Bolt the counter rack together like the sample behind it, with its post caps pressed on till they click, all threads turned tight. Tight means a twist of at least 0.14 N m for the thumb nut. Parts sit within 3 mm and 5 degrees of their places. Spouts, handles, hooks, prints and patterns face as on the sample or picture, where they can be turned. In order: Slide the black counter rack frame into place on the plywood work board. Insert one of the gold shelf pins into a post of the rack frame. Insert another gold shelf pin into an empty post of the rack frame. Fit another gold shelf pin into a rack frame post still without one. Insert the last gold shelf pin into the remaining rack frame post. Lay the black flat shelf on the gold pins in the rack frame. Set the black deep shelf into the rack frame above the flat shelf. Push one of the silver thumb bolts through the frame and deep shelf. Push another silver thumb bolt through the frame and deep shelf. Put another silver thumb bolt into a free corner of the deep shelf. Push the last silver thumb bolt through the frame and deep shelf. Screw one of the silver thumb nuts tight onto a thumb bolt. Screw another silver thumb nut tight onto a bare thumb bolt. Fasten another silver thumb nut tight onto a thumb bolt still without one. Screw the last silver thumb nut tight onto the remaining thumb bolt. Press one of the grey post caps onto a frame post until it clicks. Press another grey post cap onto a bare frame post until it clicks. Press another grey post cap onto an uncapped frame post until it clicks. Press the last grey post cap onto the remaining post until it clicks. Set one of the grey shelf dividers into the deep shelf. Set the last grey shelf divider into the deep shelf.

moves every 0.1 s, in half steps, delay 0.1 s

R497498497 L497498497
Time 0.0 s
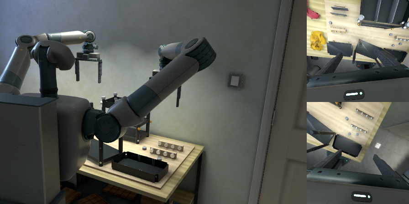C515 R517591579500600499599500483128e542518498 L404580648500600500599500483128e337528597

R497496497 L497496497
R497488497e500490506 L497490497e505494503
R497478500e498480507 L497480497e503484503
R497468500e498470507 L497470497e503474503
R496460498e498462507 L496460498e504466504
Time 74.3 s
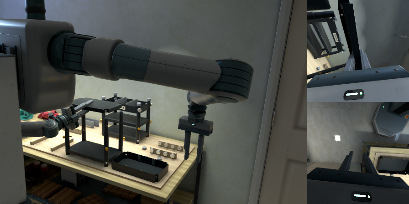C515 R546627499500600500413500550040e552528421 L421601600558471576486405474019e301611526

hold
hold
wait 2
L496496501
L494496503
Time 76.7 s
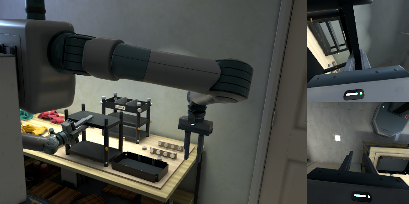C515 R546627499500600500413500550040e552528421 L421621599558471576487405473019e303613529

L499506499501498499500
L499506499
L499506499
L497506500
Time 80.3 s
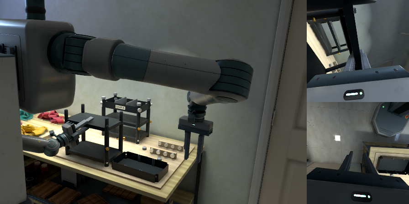C515 R546627499500600500413500550040e552528421 L421623598557471577488404473019e305614528

hold
L497496500
L497498500
L497512500
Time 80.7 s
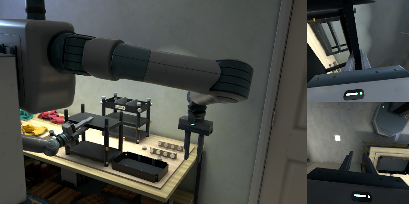C515 R546627499500600500413500550040e552528421 L421623598557471577488404473019e305614528

L497528500
L497542500
L497548500
L499550499501502499500
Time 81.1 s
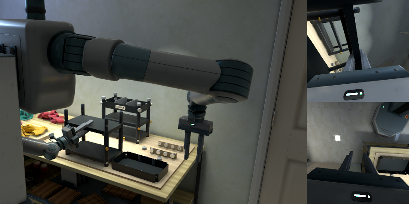C515 R546627499500600500413500550040e552528421 L421629598557471577488405473019e306614529

L499550499
L497550500
L499548501
L499544501
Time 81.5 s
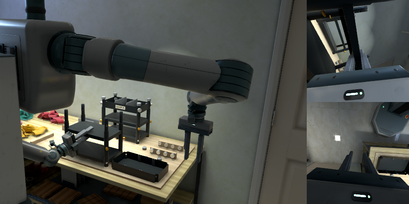C515 R546627499500600500413500550040e552528421 L421638598558471576488405472019e309616531

L499538499
L497524500
hold
hold
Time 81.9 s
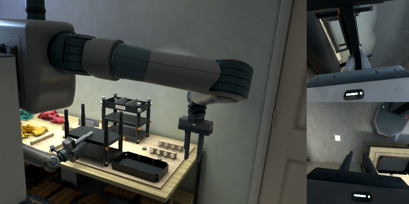C515 R546627499500600500413500550040e552528421 L421645598558471576488405473019e313618532

L497496500501500499500
hold
L497498500500500500513
hold
hold
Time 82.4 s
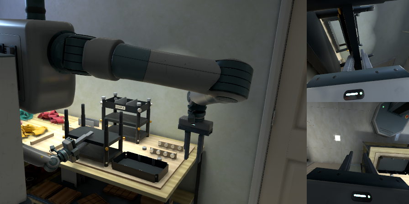C515 R546627499500600500413500550040e552528421 L421644598558471576488404473032e313618532

hold
L496500498
L489504488
L479508476
L464516457
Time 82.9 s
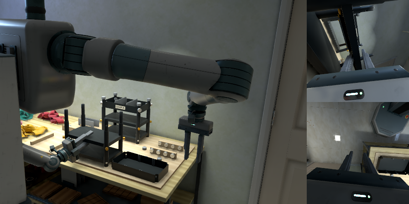C515 R546627499500600500413500550040e552528421 L421645598558471576488405473032e312618532

L453520445
L448524436
L449522441
L465514458
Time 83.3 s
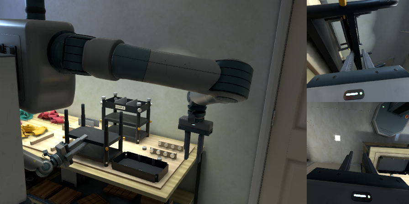C515 R546627499500600500413500550040e552528421 L414648589558471576488404473032e309616527

hold
hold
hold
hold
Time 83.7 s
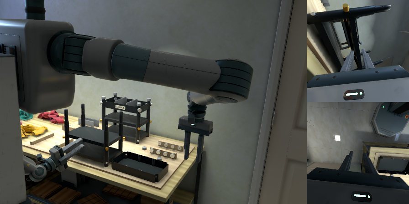C515 R546627499500600500413500550040e552528421 L410650584558471576488404473032e307615524

B500501501
B499507511
B498517527
B496528544
